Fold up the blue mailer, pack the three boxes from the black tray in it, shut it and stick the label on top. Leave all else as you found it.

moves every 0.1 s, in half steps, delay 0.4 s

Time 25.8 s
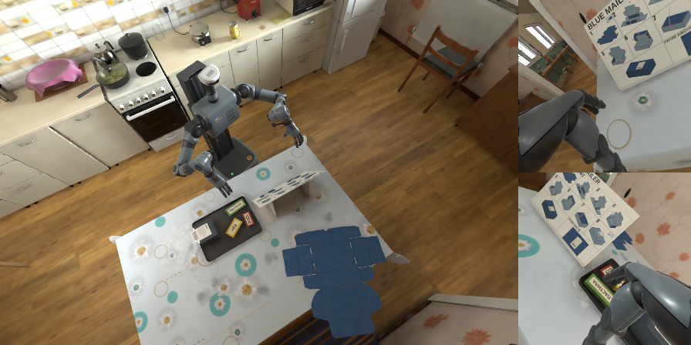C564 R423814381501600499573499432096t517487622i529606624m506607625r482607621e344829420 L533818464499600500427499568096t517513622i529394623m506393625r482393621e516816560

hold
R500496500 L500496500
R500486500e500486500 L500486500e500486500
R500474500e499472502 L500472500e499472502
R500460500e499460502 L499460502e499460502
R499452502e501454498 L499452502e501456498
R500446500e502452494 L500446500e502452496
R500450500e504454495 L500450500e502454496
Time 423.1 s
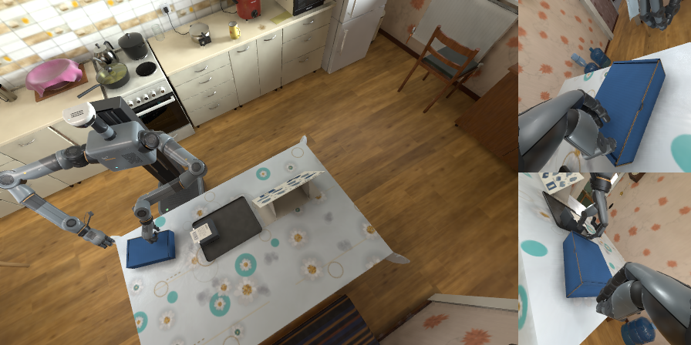C564 R264816298512598482589482459000t517540624i524552625m506552625r487540567e174731361 L330818310517598508526488596028t517476624i526431625m506431625r487460567e397769390

R521488463508464501500t500500499i500499499m500501500r500500497 L565506490519530490500
R521490465510464497500r500500497 L567510488518530492500
R518490466509466495500t500501499 L565508488520528493500
R516490472509472495500r500501499 L565508490521528491500
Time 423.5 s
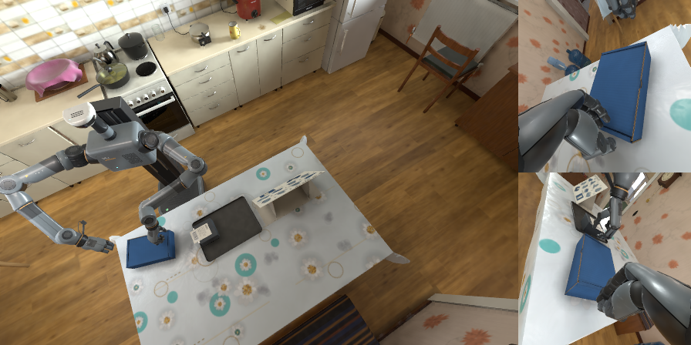C564 R268814292505599489597492479000t516543623i524551625m506548623r487541564e185727351 L339818309524595517542474587028t517476624i526431625m506431625r487460567e398762390

R510494480506480496500i500498500 L565508490521530491500
R507496488503488497500 L565510490519530490500
Rr500500501 L562508491519528490500
L557506493516524492500
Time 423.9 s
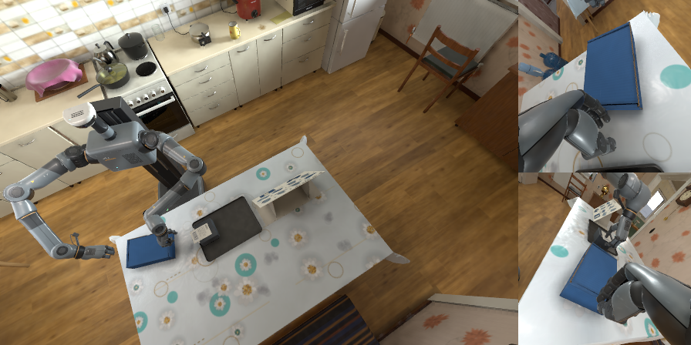C564 R272812283508600499599492508000t516541622i524552624m506550623r487541560e194732343 L355820307536590525559457568028t517476624i526431625m506431625r487460567e398760388

Ri500498499 L539504494511518494500
L523502496508510497500
Rt500503500
hold
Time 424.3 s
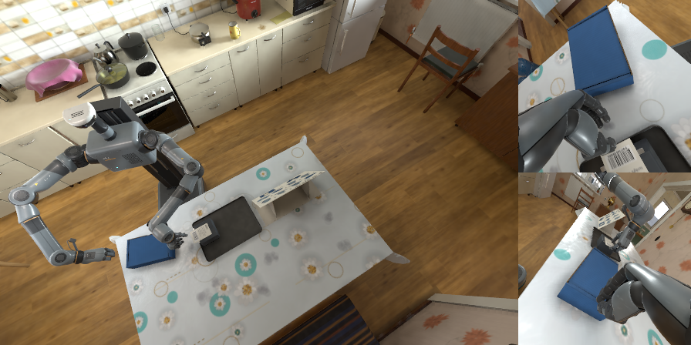C564 R274811281510599502598490515000t516541622i524552625m506550623r487541560e199735339 L368822305546584529568446550028t517476624i526431625m506431625r487460567e395759384

L500500500
Rm500499500
L500502500500502500500
L501508503
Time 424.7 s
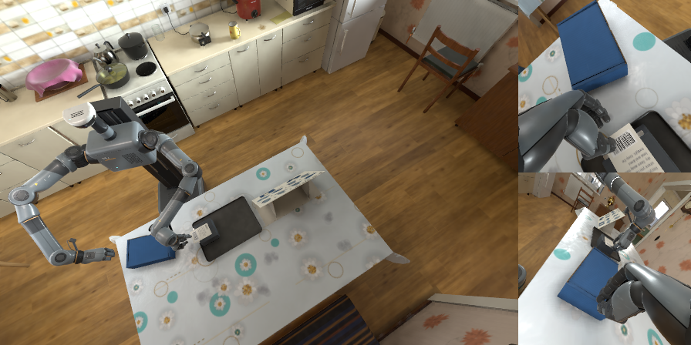C564 R274811281510599502598490515000t516541623i524552625m506550623r487541561e198735339 L374822304551581530570441540028t517476624i526431625m506431625r487460567e393759381

L503516503
Rt501503499i500497499 L504528506
L506532507
L510526508
L513516510498502499500
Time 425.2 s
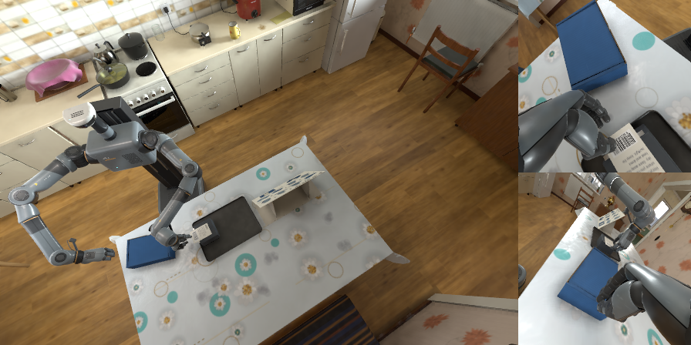C564 R274811281510599502598490515000t516541623i524552625m506550624r487541561e198735339 L374823304551581529571441540028t517476624i526431625m506431625r487460567e393759381

Rt500502499 L517508511e511492511
L517500511500500500500t500495500i500505500m500504500
L514498508t500494500i499506500m500505500
L510498506i499506500m500505500
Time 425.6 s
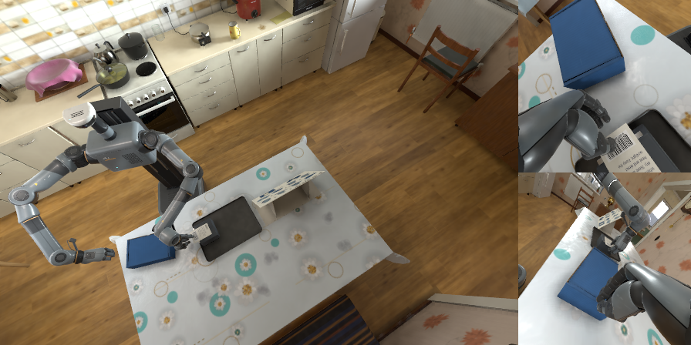C564 R274811281510599502598490515000t517541623i524552625m506550624r487541561e198735339 L375829305551581529570441539028t517476624i526431625m506431625r487460567e393762382

Lt500495500i499506500m500505500
L500496500t500495500i499506500m500505500
L498496499t500495500i499506500m500505500
L500496500t500495500i499506500m500505500
